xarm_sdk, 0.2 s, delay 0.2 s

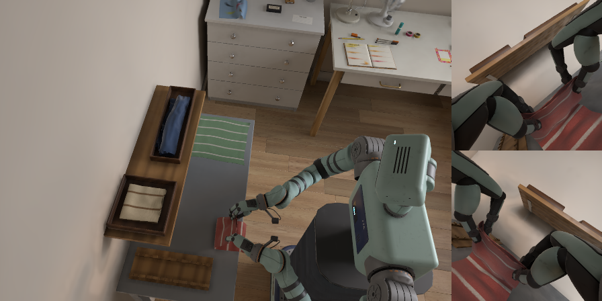R 502 -54 884, 58 30 -76, 77 12 63, 0, tips 13 25 105, 17 37 104, 4 37 105. L 503 31 885, 57 -32 -76, -76 15 -63, 0, tips 14 -25 105, 17 -36 103, 4 -37 105. Base. Camera 515 457 2111, 3 -55 -83, -99 -11 4
right.set_servo_cartesian([501.6, -53.6, 884.3, 140.2, -9.0, 106.3])
right.set_gripper_position(0)
right.move_thumb(13.3, 25.2, 104.7)
right.move_index(17.1, 37.2, 103.7)
right.move_middle(3.8, 37.2, 105.3)
left.set_servo_cartesian([503.4, 31.2, 885.2, -140.0, -9.0, -108.9])
left.set_gripper_position(0)
left.move_thumb(13.5, -24.7, 104.6)
left.move_index(17.2, -35.5, 102.9)
left.move_middle(3.6, -37.5, 104.8)
base.move(0.0, 0.0, 0.0)

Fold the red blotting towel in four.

right.set_servo_cartesian([476.1, -53.5, 852.4, 135.0, -8.3, 107.1])
right.move_thumb(13.1, 34.2, 102.5)
right.move_index(16.7, 33.3, 101.9)
right.move_middle(3.9, 34.9, 104.2)
left.set_servo_cartesian([478.3, 31.8, 853.5, -134.8, -8.7, -109.7])
left.set_gripper_position(4)
left.move_thumb(13.0, -33.3, 102.3)
left.move_index(16.8, -33.0, 101.5)
left.move_middle(3.9, -35.6, 103.6)
base.move(0.1, -0.2, 0.0)
